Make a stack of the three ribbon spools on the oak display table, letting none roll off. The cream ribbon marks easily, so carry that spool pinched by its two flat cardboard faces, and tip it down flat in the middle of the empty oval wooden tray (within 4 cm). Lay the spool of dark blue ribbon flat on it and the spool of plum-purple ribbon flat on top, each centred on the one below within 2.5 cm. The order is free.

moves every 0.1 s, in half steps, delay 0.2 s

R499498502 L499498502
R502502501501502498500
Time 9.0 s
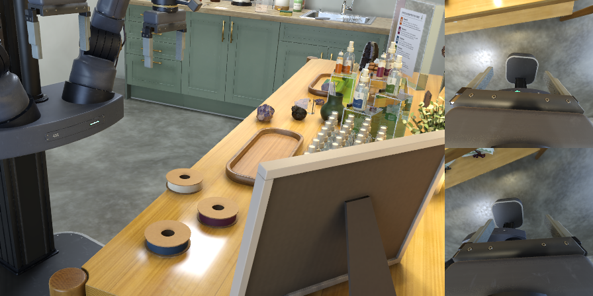C524 R419560493500600500445500417110e343500513 L466574545500600500445500417110e435501616

R508508497501506496500
R521520491504514491500 L497500501
R534532485506522485500
R549546478508530479500
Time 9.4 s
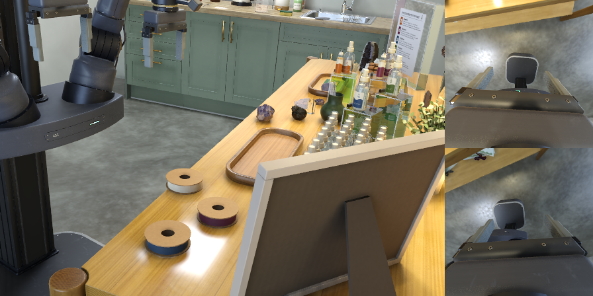C524 R420561492502600501442502419110e343500513 L466574545500600500445500417110e435501616

R561556474510538474500
R572564474511546470500
R576568473510548468500
R581568473511548466500
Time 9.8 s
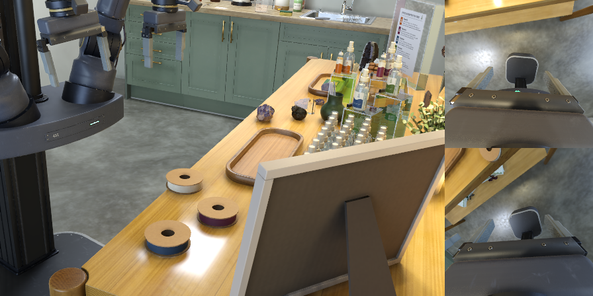C524 R432572487519598505425518437110e347500510 L466574545500600500445500417110e435501615

R583566474513548466500
R584564476512548468500
R586566477510548468500
R593566475511548466500
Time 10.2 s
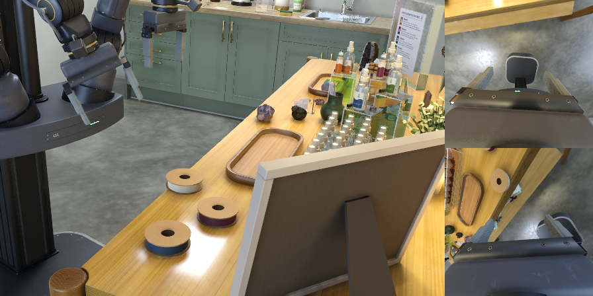C524 R450587481543590503415542469110e356503506 L466574545500600500445500417110e435501616

R595566474510548468500
R591570475509542471500
R586572477507532477500
R575574477506520485500
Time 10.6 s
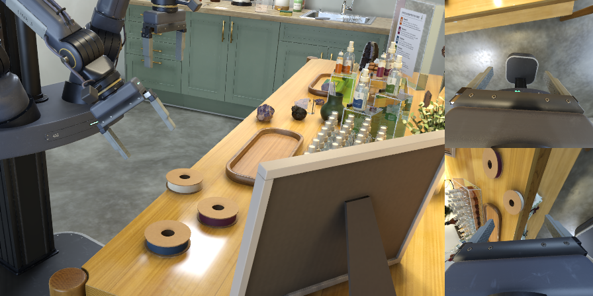C524 R470603475562578491422562504110e372508500 L466574545500600500445500417110e435501616

R561572480503510493500
R544558485500506496500
R528538494
R513518499
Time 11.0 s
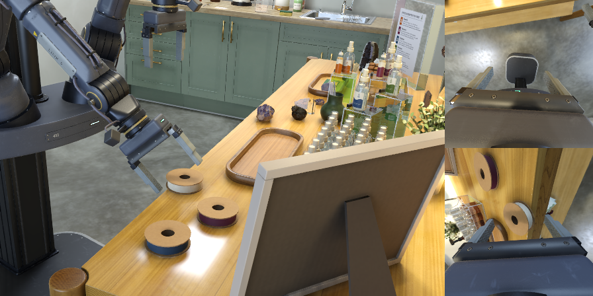C524 R486619470567573485429569516110e390521495 L466574545500600500445500417110e435501616

hold
hold
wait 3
R497496503
hold
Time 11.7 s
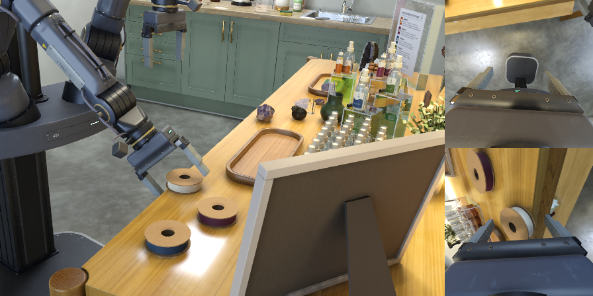C524 R488623469567572484430569516110e394525493 L466574545500600500445500417110e435500616

hold
R499500502
R499510502
R497518501
R497520501
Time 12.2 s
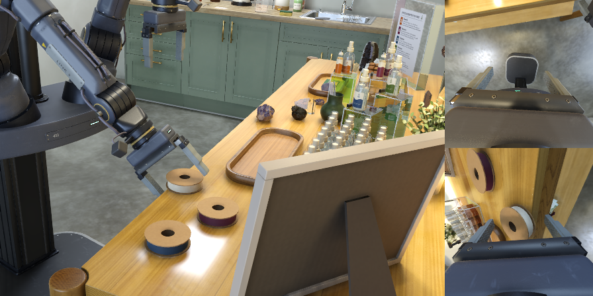C524 R488623470567572484430569516110e394525494 L466574545500600500445500417110e435501616

R498514499
R498506499
R495500502
R485498507
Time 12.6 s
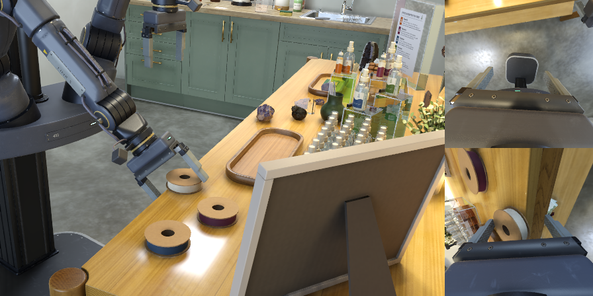C524 R488627470567572484430569516110e395528492 L466574545500600500445500417110e435501616

R476498508
R481498506
hold
hold
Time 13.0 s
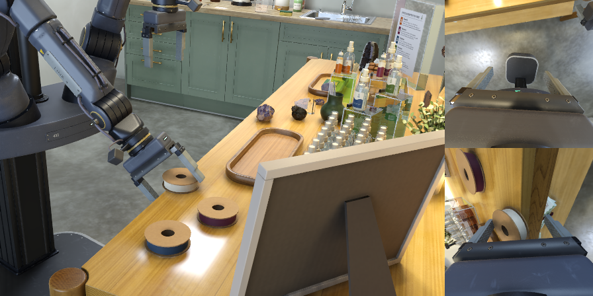C524 R485627470567572484430569516110e394527491 L466574545500600500445500417110e435500616

hold
R500490500500498496500
R500480500499498491489
R498480499498498484500
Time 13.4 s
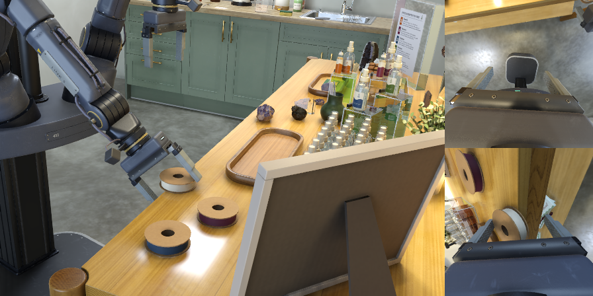C524 R485627471568572484430570516110e393526491 L466574545500600500445500417110e435501616

R496482500495496474472
R489486502493494461500
R484488502491492450465e424586401
R482486502492492443500
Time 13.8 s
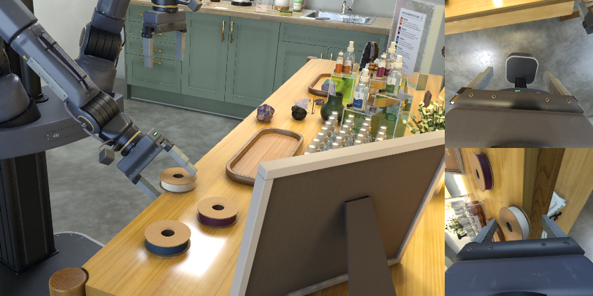C524 R484623471579560484441580512090e386529484 L466574545500600500445500417110e435501616

R481484506490492441480
R481484504491492445500
R485488505493492452496
R490492505496494466500
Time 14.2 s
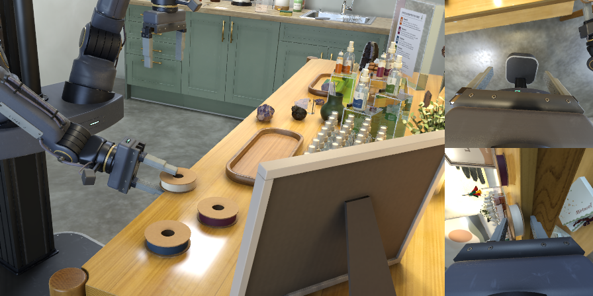C524 R480620471596522486478597504048e371550464 L466574545500600500445500417110e435501616

R494496504497496480500
R497498503
hold
hold
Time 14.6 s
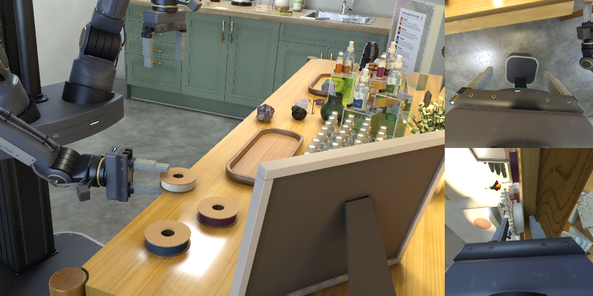C524 R478619471599500489500600500044e364566458 L466574545500600500445500417110e435501616

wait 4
R500500504
hold
R499498502
hold
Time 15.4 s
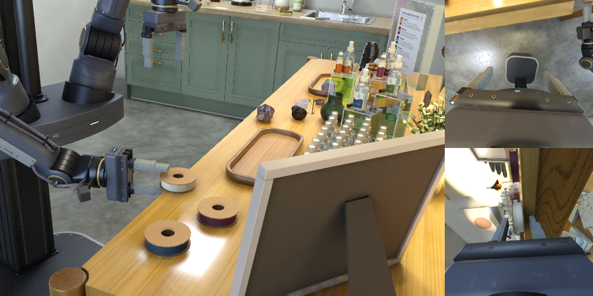C524 R478619471599500490500600501044e364567458 L466574545500600500445500417110e435501616

hold
R499498502498500499500
R499496502498500499476
hold
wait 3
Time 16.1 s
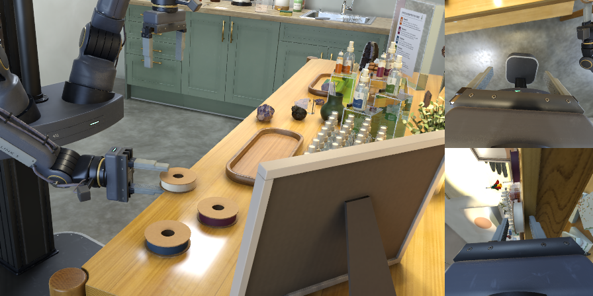C524 R478619471599500490500600500037e364567458 L466574545500600500445500417110e435501616

R497498501500500500497
hold
R499498502
R499498502500500500496
R499498502500500500508
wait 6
R500486504
R504470506499500502500
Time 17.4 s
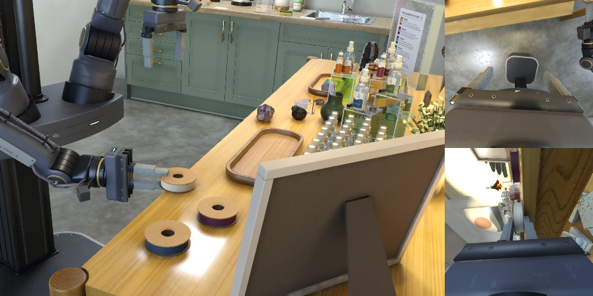C524 R478619471599500490500600500021e364567458 L466574545500600500445500417110e435501616

R511450511500498506500
R517436517499494513500
R534440528498490521500
R552452539498484527500
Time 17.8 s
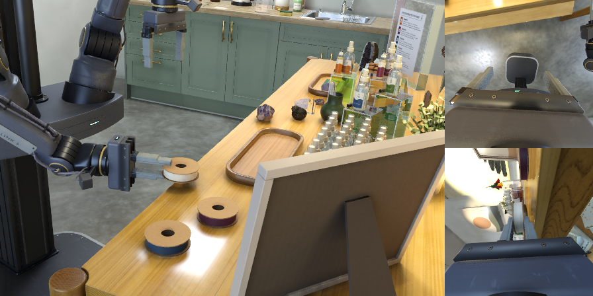C524 R480611472600504491496600500021e364561459 L466574545500600500445500417110e435501616

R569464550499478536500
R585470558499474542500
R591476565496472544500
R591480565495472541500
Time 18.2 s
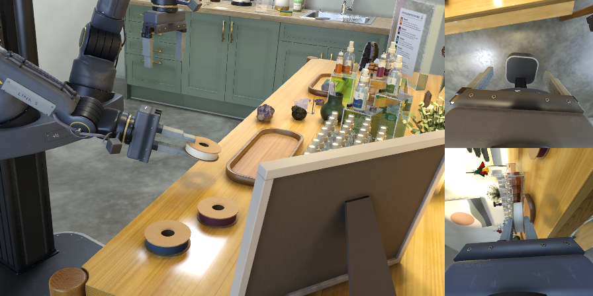C524 R493602481596527505473596497021e370545466 L466574545500600500445500417110e435501616

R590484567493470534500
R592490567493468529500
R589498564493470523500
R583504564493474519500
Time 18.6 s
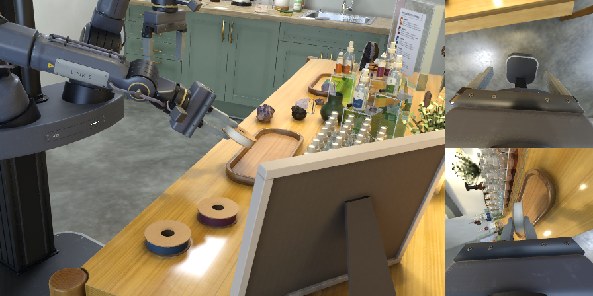C524 R514598495582553523449585484021e387547472 L466574545500600500445500417110e435501616

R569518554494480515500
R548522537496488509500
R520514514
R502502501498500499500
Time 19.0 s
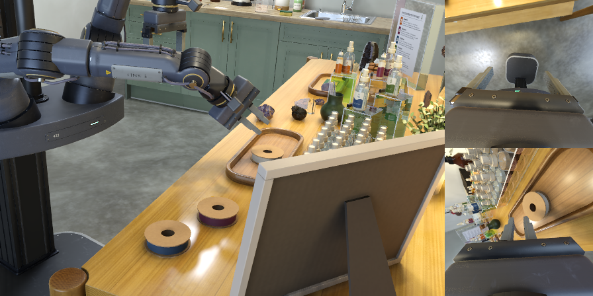C524 R531600508568565535442576471019e411558486 L466574545500600500445500417110e435501616

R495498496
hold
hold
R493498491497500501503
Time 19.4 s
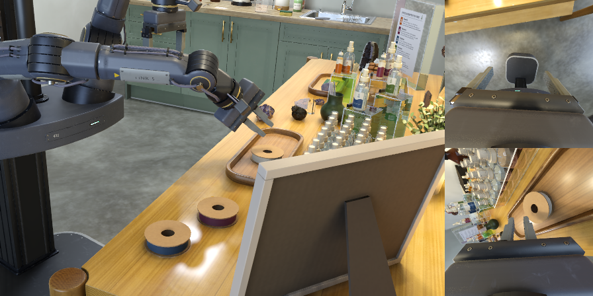C524 R532601509567565535442576469019e414561490 L466574545500600500445500417110e435501616

R485500477493498502510
R476500457485496501500
R466500438480496503515
R455502416473494505500
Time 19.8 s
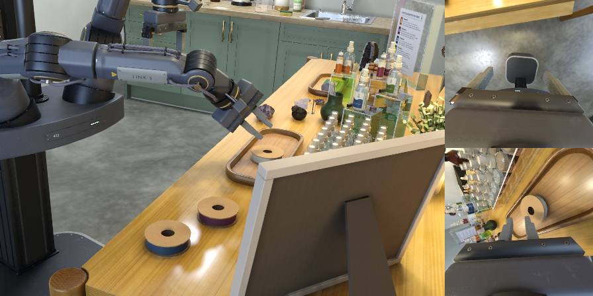C524 R530602505566567533442574466029e413560489 L466574545500600500445500417110e435501616

R446504400466492506512
R443504392463492507500
R441504390463492507511e465486474
R441504390463492507500e465490474
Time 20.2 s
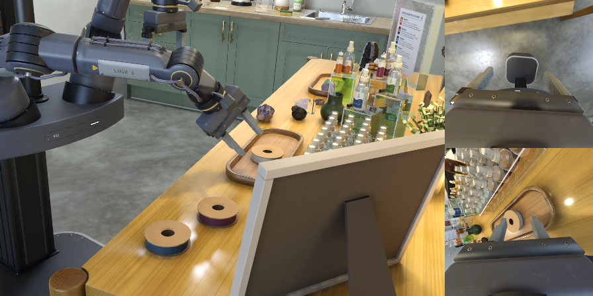C524 R521602486563575520442562447052e407555484 L466574545500600500445500417110e435501616

R441504390461492507511e466488476
R443504392463494507500e467488479
R443504392463494507511
R444502395463492507500
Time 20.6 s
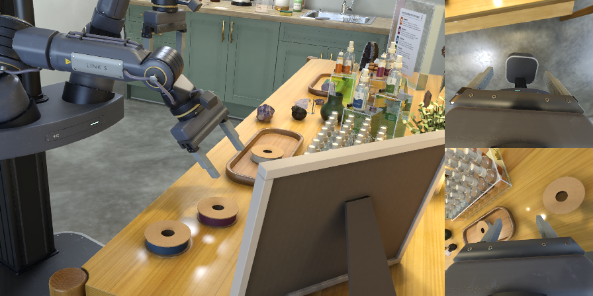C524 R508604461558581501443541429074e398552478 L466574545500600500445500417110e435501616

R443504392463492507511
R444504393464492505500
R447506398466494506504
R451514409473496505500e476518480
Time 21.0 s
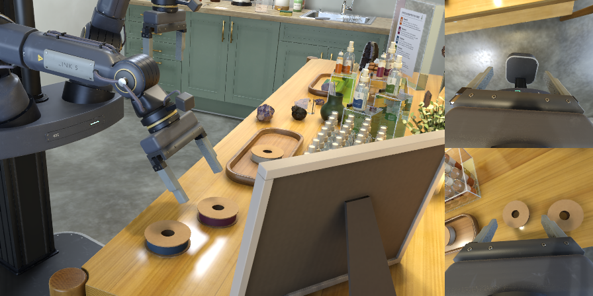C524 R496605437554582481446517417096e391549473 L466574545500600500445500417110e435500616

R461520427484496502500
R474522451493498502500
R485516473
R493508491498500499500
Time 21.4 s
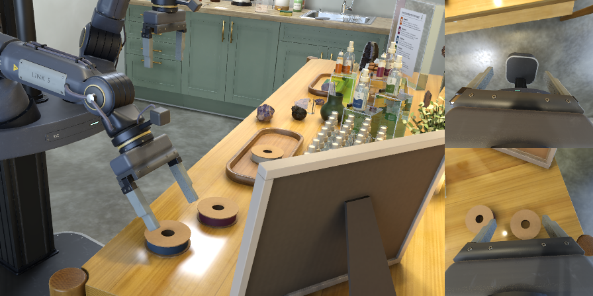C524 R487609418553579469449501414100e385552469 L466574545500600500445500417110e435501616

hold
hold
hold
hold
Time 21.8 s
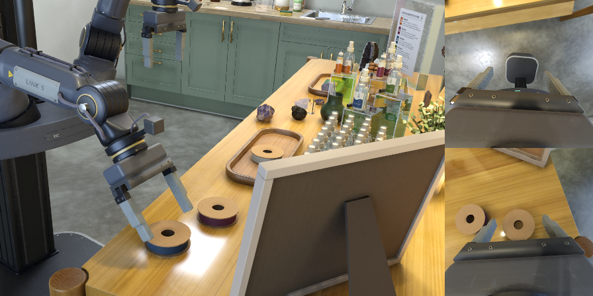C524 R485611416553579469449500414100e384554468 L466574545500600500445500417110e435501616

R499496502
hold
R499496504
hold
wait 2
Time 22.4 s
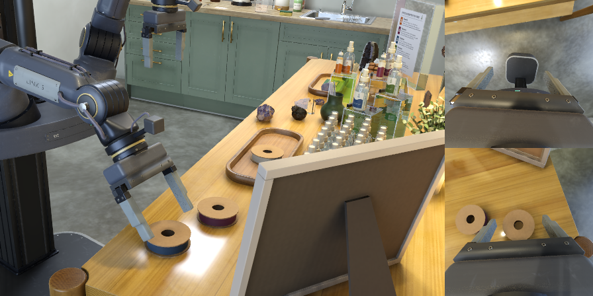C524 R485611416553579469449500414100e384554468 L466574545500600500445500417110e435501616

R499514504500500500497
R500530504500500500494
R500538504
R500534504
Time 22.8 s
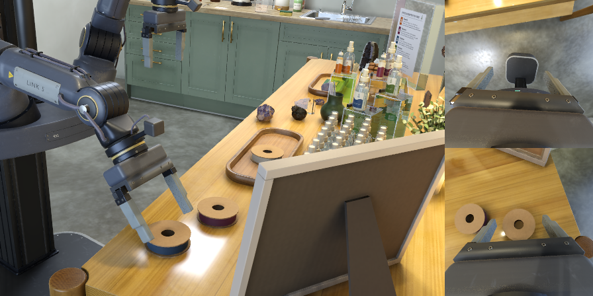C524 R485613416553579469449500414100e384554468 L466574545500600500445500417110e435501616

R500520504
hold
R499498504
R499498502500500500481
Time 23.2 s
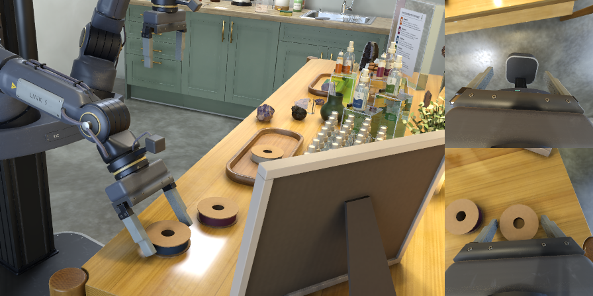C524 R486619416553579469449500414094e385557467 L466574545500600500445500417110e435501616

hold
hold
hold
hold
hold
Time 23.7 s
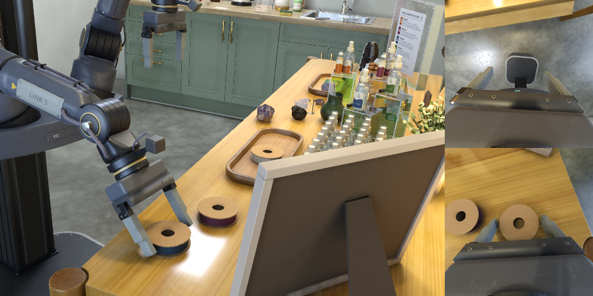C524 R486619416553579469449500414088e385557467 L466574545500600500445500417110e435501616

hold
R499498504500500500496
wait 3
R499484504500500500508
R502468507
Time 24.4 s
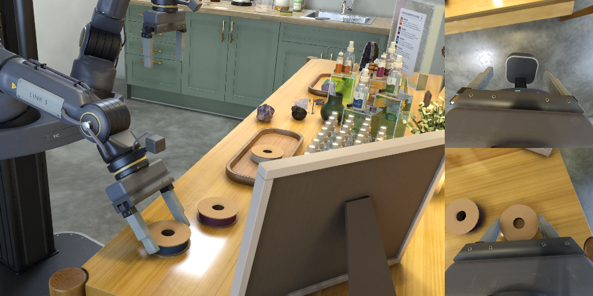C524 R486619416553579469449500414078e385557467 L466574545500600500445500417110e435501616

R509448521
R518436537498498499500
R533452564498494499500
R546476586500492500500e526482521
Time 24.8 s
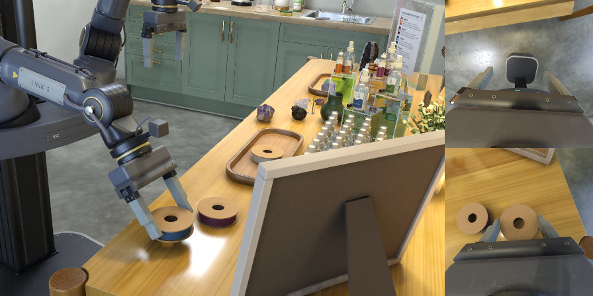C524 R487611419553579469450500414079e385553469 L466574545500600500445500417110e435501616

R557490603500490500500e534488524
R560496611500488500500e540490530
R562496613500488500500e547492535
R562496613500488500500e548498536
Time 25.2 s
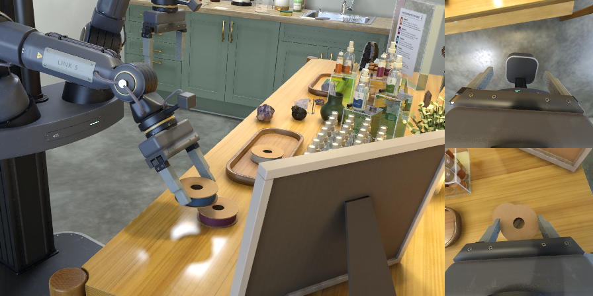C524 R498606439555579472455500410079e390547473 L466574545500600500445500417110e435500616

R561496615500486500500
R561498615500486500500
R562498613500488500500
R563498616500488500500
